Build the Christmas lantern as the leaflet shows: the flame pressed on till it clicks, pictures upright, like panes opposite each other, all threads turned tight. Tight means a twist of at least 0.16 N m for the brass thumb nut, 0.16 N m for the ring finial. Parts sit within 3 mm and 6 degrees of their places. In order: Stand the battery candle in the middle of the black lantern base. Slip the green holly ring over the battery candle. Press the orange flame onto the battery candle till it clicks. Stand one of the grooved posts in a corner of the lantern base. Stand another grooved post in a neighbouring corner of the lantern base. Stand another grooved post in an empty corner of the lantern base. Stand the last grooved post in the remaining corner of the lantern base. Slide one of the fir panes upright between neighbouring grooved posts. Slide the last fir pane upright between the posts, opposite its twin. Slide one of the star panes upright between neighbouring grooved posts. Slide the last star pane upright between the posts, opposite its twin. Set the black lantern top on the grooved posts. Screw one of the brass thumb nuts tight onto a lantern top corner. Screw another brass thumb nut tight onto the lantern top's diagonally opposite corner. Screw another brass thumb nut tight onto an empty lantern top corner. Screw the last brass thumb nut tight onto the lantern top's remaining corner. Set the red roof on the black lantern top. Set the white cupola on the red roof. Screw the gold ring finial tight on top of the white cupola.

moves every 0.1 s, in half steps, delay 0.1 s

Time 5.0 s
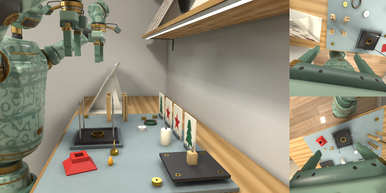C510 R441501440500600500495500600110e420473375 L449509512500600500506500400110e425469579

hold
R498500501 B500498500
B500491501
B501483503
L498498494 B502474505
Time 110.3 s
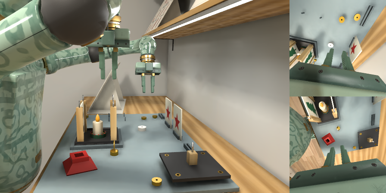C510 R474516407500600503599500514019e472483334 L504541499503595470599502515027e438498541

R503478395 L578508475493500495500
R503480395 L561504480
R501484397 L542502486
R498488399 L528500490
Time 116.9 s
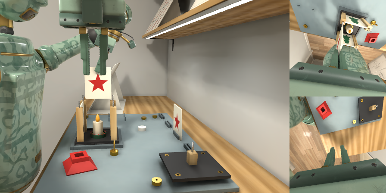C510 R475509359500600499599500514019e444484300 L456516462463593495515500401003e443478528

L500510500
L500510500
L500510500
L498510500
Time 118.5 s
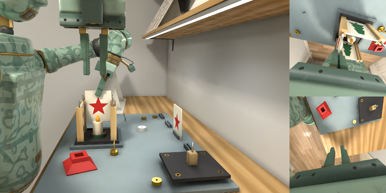C510 R475509359500600499599500514019e444484300 L455540462462592495515501401003e446491530

L498540500
L498524502
L498510500
hold
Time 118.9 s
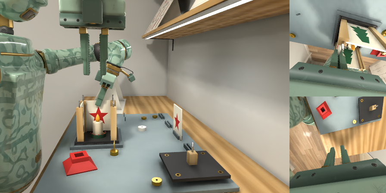C510 R475509359500600499599500514019e444484300 L455548462463593495515500401003e447496531

L500500500
hold
L500500500500500500516
hold
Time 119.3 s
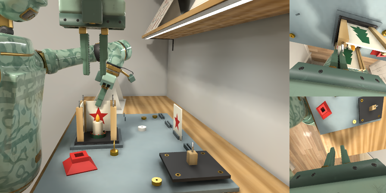C510 R475509359500600499599500514019e444484300 L455548462462592495515500401003e447496531

hold
hold
hold
hold
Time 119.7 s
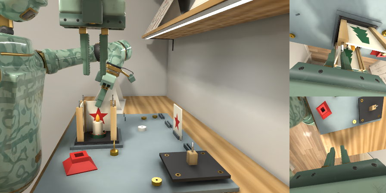C510 R475509359500600499599500514019e444484300 L455548462462592495515500401019e447496531

L498486500
L498472500
L502458500500498500500
L506446501500494500500
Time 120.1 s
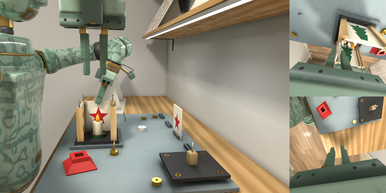C510 R475509359500600499599500514019e444484300 L455544462462593495515500401019e447495531

L520438505500484500500
L537438509500472500500
L555454512500462500500
L569476514500456500500
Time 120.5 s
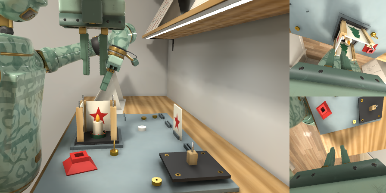C510 R475509359500600499599500514019e444484300 L462531463464593489530500405019e445489531

L583504516500448500500
L591526515500438500508
L594536509500432500500
L592536505500432500500
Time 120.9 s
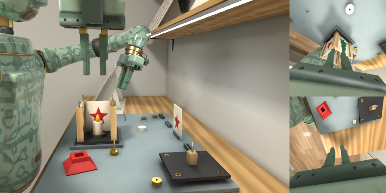C510 R475509359500600499599500514019e444484300 L480533466471592475567501425027e445491531

L595534499500432498500
L598532496500432498500
L602526490500432498500
L607520485500434498500
